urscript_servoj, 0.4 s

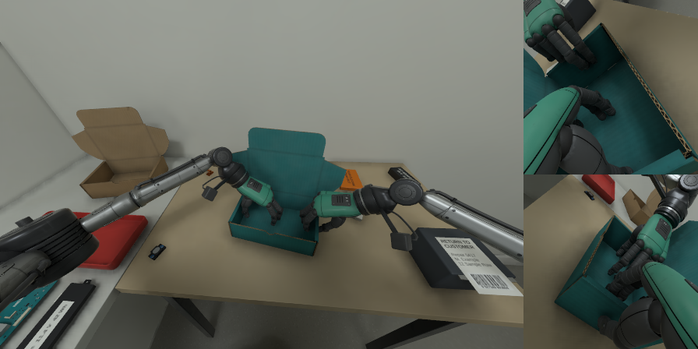R joints 58 58 -58 112 98 -52 -45, 461 -90 42, 10 20 -97, 13 97 21, 15, tips 16 35 123, 24 65 126, 6 65 125, -10 41 60, -21 40 54. L joints 68 38 -63 91 95 -73 -56, 499 65 17, 2 -1 -100, 14 99 -1, 70, tips 15 -4 125, 24 -88 126, 6 -91 126, -10 -40 66, -22 -39 60. Torso joints 196. Base. Head 7 29. Camera 168 11 454, 77 11 -63, 12 -99 -2
servoj([1.0200, 1.0135, -1.0112, 1.9606, 1.7090, -0.9033, -0.7871]) # right
rq_move(215) # right
set_thumb([0.016, 0.035, 0.123]) # right
set_index([0.024, 0.065, 0.126]) # right
set_middle([0.006, 0.065, 0.125]) # right
set_ring([-0.010, 0.041, 0.060]) # right
set_little([-0.021, 0.040, 0.054]) # right
servoj([1.1913, 0.6671, -1.0924, 1.5821, 1.6620, -1.2732, -0.9851]) # left
rq_move(68) # left
set_thumb([0.015, -0.004, 0.125]) # left
set_index([0.024, -0.088, 0.126]) # left
set_middle([0.006, -0.091, 0.126]) # left
set_ring([-0.010, -0.040, 0.066]) # left
set_little([-0.022, -0.039, 0.060]) # left
set_torso([0.196])
set_base([0.000, 0.000, 0.0000])
set_head([0.1217, 0.4974])

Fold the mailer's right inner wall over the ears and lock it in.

servoj([1.0756, 0.9631, -1.0628, 1.9447, 1.5917, -0.9728, -0.6812]) # right
rq_move(254) # right
set_thumb([0.015, 0.041, 0.121]) # right
set_index([0.023, 0.059, 0.124]) # right
set_middle([0.006, 0.060, 0.124]) # right
set_ring([-0.010, 0.042, 0.057]) # right
set_little([-0.021, 0.042, 0.051]) # right
servoj([1.1856, 0.6583, -1.1095, 1.5580, 1.6450, -1.2752, -0.9933]) # left
rq_move(48) # left
set_thumb([0.015, 0.000, 0.123]) # left
set_index([0.023, -0.089, 0.125]) # left
set_middle([0.007, -0.095, 0.127]) # left
set_ring([-0.010, -0.041, 0.066]) # left
set_little([-0.021, -0.039, 0.060]) # left
set_torso([0.195])
set_base([0.000, 0.000, -0.0004])
